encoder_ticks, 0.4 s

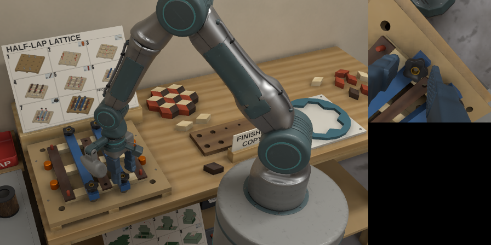R joints -50 34 120 0 25 20, 326 353 104, 0 0 -100, -51 86 0, 48. Torso joints 298. Base. Camera -655 604 1077, 72 -34 -60, -41 -91 2
1477,2440,3417,2045,2333,2271,48,298,0,0,2048

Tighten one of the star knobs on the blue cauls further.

1481,2452,3419,2045,2319,2267,48,298,0,0,2048
